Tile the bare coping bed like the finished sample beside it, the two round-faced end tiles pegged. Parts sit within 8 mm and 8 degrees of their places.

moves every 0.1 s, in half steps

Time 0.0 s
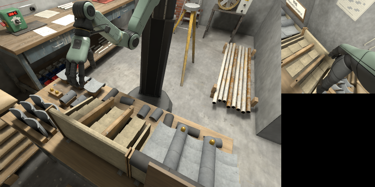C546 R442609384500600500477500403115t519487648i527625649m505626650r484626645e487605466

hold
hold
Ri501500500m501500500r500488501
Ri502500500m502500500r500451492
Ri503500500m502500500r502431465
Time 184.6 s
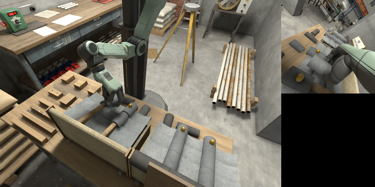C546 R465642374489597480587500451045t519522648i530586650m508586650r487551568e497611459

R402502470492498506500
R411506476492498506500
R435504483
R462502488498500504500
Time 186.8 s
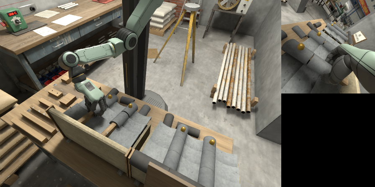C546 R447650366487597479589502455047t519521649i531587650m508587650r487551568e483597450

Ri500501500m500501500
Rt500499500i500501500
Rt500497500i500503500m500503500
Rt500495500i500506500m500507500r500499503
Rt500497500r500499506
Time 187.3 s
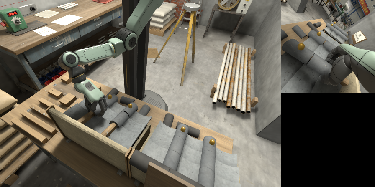C546 R447651366487597479589502455057t519517649i531593650m508593650r487550570e483597450

Rt500502500i500501500m500502500r500499506
R501494502t500499500i500502500m500502500r500499507
R504484505t500496500i500506500m500505500r500499506
R508468511500508497500t500495500
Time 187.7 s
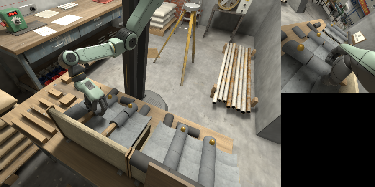C546 R447648367487597479589502454064t519515649i531598650m508598650r487548578e484597450

R513452521501518494500r500500502
R522454533501526494500
R531468546502532496500
R541486552502534493500
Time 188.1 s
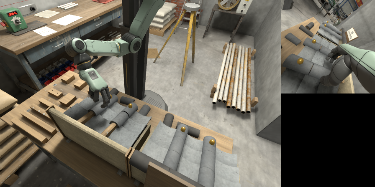C546 R451640374486597482579500439067t519513649i531600650m508599650r487548579e490606458

R546502556503534490500
R550516558504536492500
R551526557504538492500
R552530554502538493500
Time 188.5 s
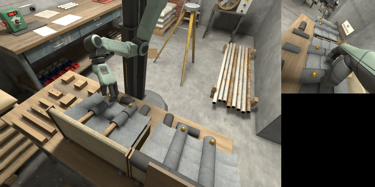C546 R463643388488599488556497417067t519513649i531600650m508599650r487548579e502619471

R551534552502536493500
R548538549504536492500
R543542548504536492500
R539544546502536493500
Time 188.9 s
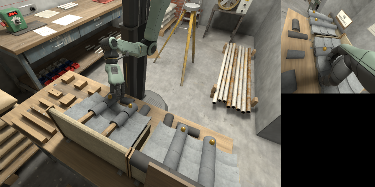C546 R473652399491599493531496405067t519513649i531600650m508599650r487548579e518627486

R535548544502536493500
R533552542502536493500
R529554540502536493500
R524556540501536494500
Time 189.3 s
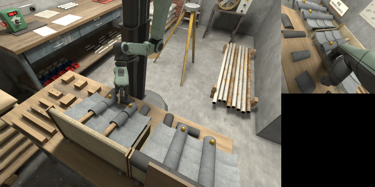C546 R480663408495600497502497400067t519513649i531600650m508599650r487548579e531630500

R520560537501536494500
R520562535504536495500
R518562531504536495500
R514556527502532496500
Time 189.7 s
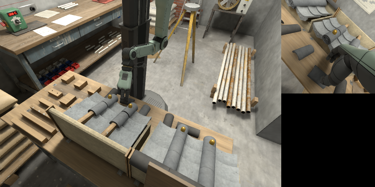C546 R484677416499600500475500403067t519513649i531600650m508599650r487548579e541630511

R510544517500522497500
R507528510500512497500
hold
hold
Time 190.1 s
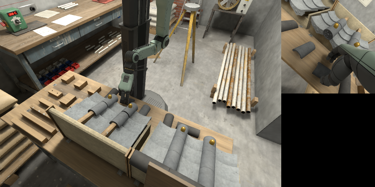C546 R486682418501600500467501406067t519513649i531600650m508599650r487548579e544630515

R500500500
hold
R500506500t500504500i500497500m500497500
R500516500t500506500i500495500m500495500
R503526500i500495500m500495500
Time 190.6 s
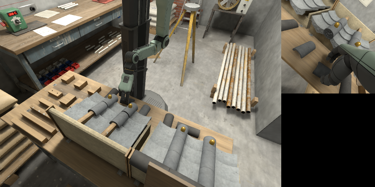C546 R486684418501600500467501406062t519516649i531597650m508597650r487548579e544630515

R503534500t500504500i500495500m500495500
R500534500t500504500i500495500m500495500
R500524500i500495500m500495500
R500514500t500504500i500495500m500495500
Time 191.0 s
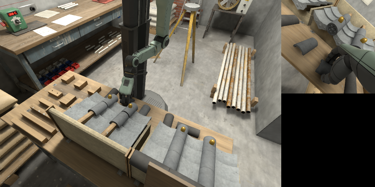C546 R486690418501600500467501406050t519521649i531590650m508590650r487548579e544630515

Rt500504500i500495500m500495500
Rt500499500i501500500m501500500
Rt501507499i500498499m500498499r500500499
Rt501514498i499494499m500494498r500500497
Rt501520496i499491498m499491497r500500496
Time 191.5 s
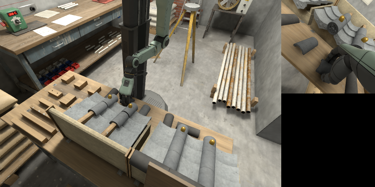C546 R486691418501600500467501406047t520522649i531588650m508588649r487548578e544630515

Rr500500496
R499498498t501519497i499490499m500490498r500500497
R499490498r500500497
R500472500500496503500r500501497
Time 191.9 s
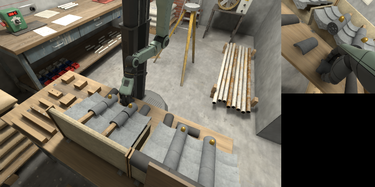C546 R486691418501600500467501406045t519523649i531587650m508588650r487548574e544630515

R501448502498486504500t502519496r500501497
R500424500498474507500r500501497
R499408498498468507500
R496402495498464507500r500501498
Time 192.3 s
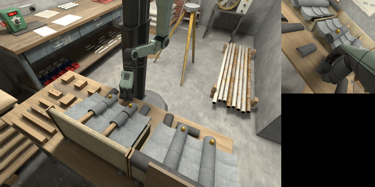C546 R486675418496600498483498401045t520523649i531587650m508587650r487550570e544630514

R493400490498462507500
R486404481496462508500r500501498
R475412466496464508500
R465424449498464507500
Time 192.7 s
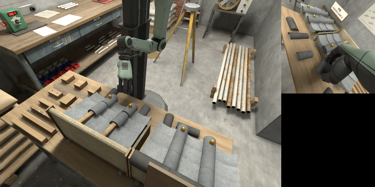C546 R483655413491599493512494401045t520523649i531587650m508587650r487551567e535630504

R454442434498464507500
R447460427498464507500
R443472425498464507500
R443478425496464508500
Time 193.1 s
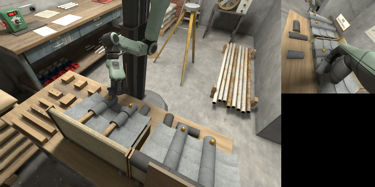C546 R471645398488599489539494408045t520523649i531587650m508587650r487551567e516627485

R443482425496464508500
R443486425496464508500
R443488425497464510500
R445490428499466508500
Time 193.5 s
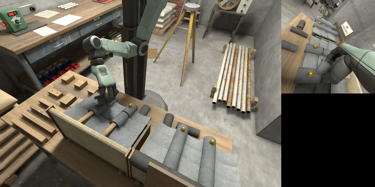C546 R459642381486598483564496423045t520523649i531587650m508587650r487551567e500617468

R449490433498468507500
R452490438496470508500
R457492445496474508500
R462494451498478507500
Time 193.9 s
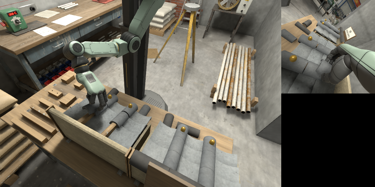C546 R448640366486597478580498440045t520523649i531587650m508587650r487551567e487602454

R465494456498480504500
R472494461498482504500
R478494469498486504500
R488496484
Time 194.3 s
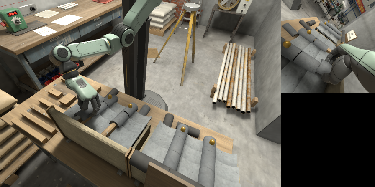C546 R442640358487596475588500452045t520523649i531587650m508587650r487551567e479588445

hold
R501498502498500501500
hold
R500500500
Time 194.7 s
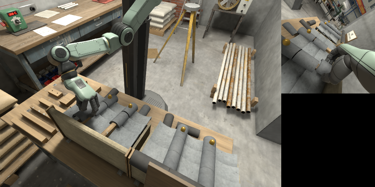C546 R441639357486596475588500452045t520523649i531587650m508587650r487551567e478587444

R500508497501500502500
R499516496502498503500
R498522494
R497524492498500501500
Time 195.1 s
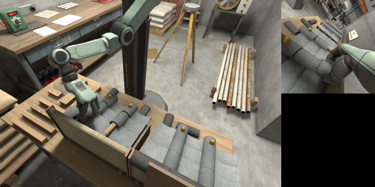C546 R441643356485596475588502453045t520523649i531587650m508587650r487551567e478586443

R498522497
R499514498
R499504498
hold
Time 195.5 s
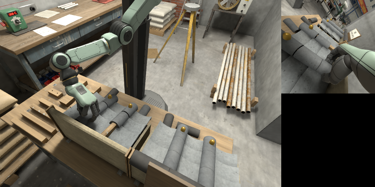C546 R440646355485596475588501453045t520523649i531587650m508587650r487551567e478585442

hold
hold
R500502500t500510499i500495499m500495499
Rt501500500i500499500m500499500
R500500500t500499500i500501500m500501500
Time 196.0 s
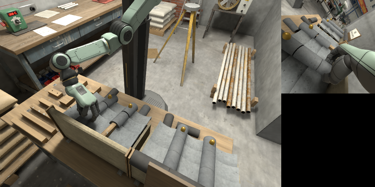C546 R440646355485596475588501453047t520522649i531588650m508588650r487551567e478584442

hold
Rt499500500i500501500m500501500
Rt500499500i500501500m500501500
Rt500496500i500506500m500505500r500500501
Rt500496500i500507500m500506500r500498506
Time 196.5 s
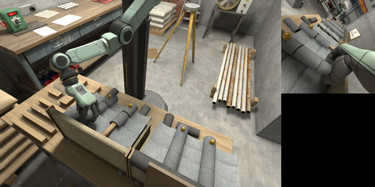C546 R440647355485596475588501453055t520518649i531593650m509592650r487551568e478584442

Rt500498500i500504500m500504500r500497508
Rt500501500i500499500m500500499r500498508
R501494502t500498500i500502500m500502500r500500506
R504484505t500495500i500505500m500506500
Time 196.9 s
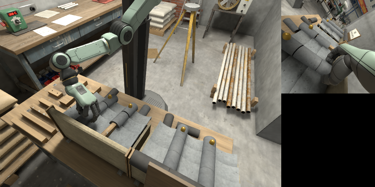C546 R440646355485596475588501453060t520517649i531596650m509595650r487548578e478585442

R511468515r500500502
R519454526502500499500
R536458536503500498500r500500501
R552472541505500496500
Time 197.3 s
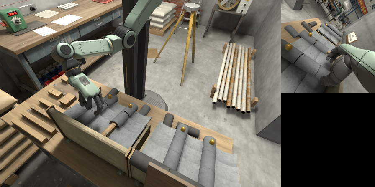C546 R446637361486596476588501453068t520513649i531600650m509600650r487548579e482592447

R565486544506500495500
R577496545506500495500
R591508547506500495500
R599518547508498494500
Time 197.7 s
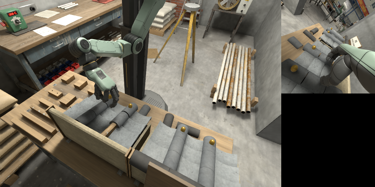C546 R461636370488597479588501453068t520513649i531600650m509600650r487549580e492606454

R599524544508498494500
R597530541508500494500
R595536542510500493500
R592542542510500493500
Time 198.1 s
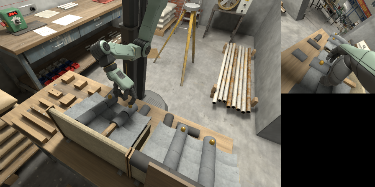C546 R485644381492599486588501453068t520513649i531600650m509600650r487549580e505616463

R588546542508502494500
R582556541510502493500
R574564540510502493500
R562576537510502493500
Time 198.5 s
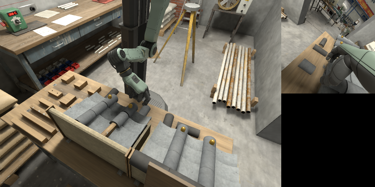C546 R503657391495600493587500451068t520513649i531600650m509600650r487549580e517624474

R549586533508502494500
R537594527509502496500
R527594520509502496500
R518576511505500496500
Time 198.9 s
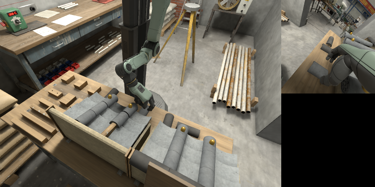C546 R510677396499600500587501450068t520513649i531600650m509600650r487549580e523627482

R509552506502500496500
R505526504
R501508502500500500500
hold
hold
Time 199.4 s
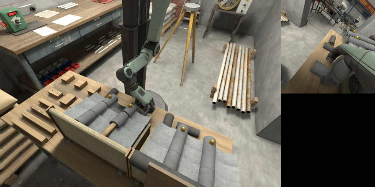C546 R511682397500600501587500450068t520513649i531600650m509600650r487549580e523627482

R500510500t500502500i500499500m500498500
R501522502t500505500i500496500m500495500
R501532502m500495500
R500534500t500504500i500495500m500495500
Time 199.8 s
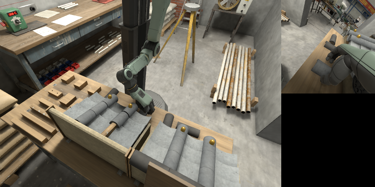C546 R511687397500600501587500450061t520516649i531596650m509596650r487549580e523627483

R500528500t500504500i500495500m500494500
R500518500t500504500i500494500m500494500
R500508500t500504500i500494500m500494500
R500502500t500504500i500493500m500499500
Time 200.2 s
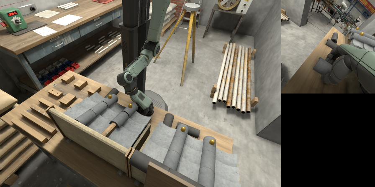C546 R511691397500600501587500450050t520521649i531590650m509589650r487549580e523627482

Rt500499500i500493500
Rt500506499i499496499m500496499r500500499
Rt501515497i499494498m499492498r500500496
Rt502522496i499492498m499490497
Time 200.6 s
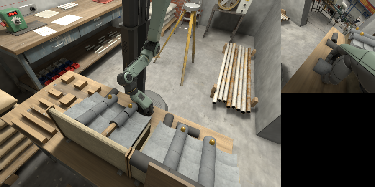C546 R511691397500600500587500450047t519521649i531587650m508587650r487549578e523627482

R502498499t502520496i499491498m499492497r500500496
R502492499t501520496i499489498m500490497r500500497
R502482499r500500497
R506462498498500501500r500501497
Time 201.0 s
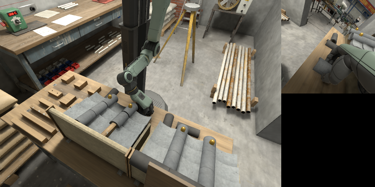C546 R512689397500600500587500450046t520522648i531587650m508587649r487549573e523627482

R511440492497500502500
R520422480494498502500r500501497
R528410467492498503500
R524408458491498504500r500501497
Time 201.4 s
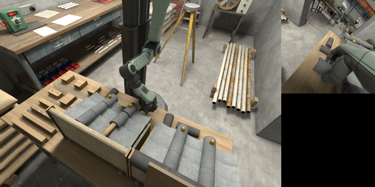C546 R516673392498600496587500451045t520522648i531587650m508587649r487550570e525627482

R511412450490498503500
R487418445491498501500
R465426442491498501500r499501499
R448434439490500503500
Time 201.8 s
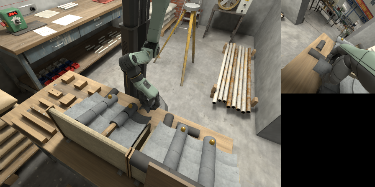C546 R514655380495599488588499452045t520522648i531587650m508587649r486551568e521624471

R438442439491500504500
R432452438491500504500
R430460437492500506500
R426470435492500506500
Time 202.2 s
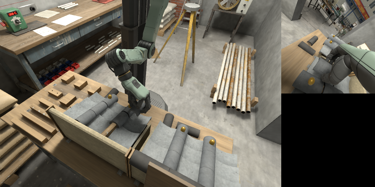C546 R499644366492598482588498453045t520522648i531587650m508587649r486552567e511616458

R424474434492500506500
R422480433493500508500
R423486432493500508500
R429490433492500506500
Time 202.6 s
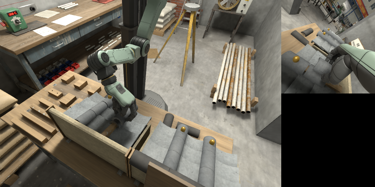C546 R482640351488597478588500453045t520522648i531587650m508587649r486552567e501604445

R434492437494502505500
R451494449
R468494466497500502500
R485496483
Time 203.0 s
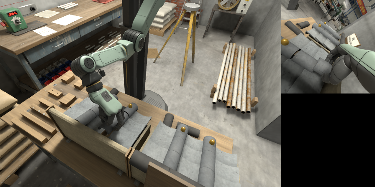C546 R470639339486596475588500453045t520522648i531587650m508587649r486552567e493591436

hold
hold
R502508496501502502500
R500518493502502503500
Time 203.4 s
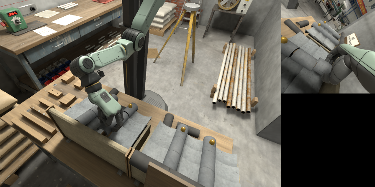C546 R470639338486596475588501452045t520522648i531587650m508587649r486552567e493590436

R499524491
R497526492
R496522495
R498516497
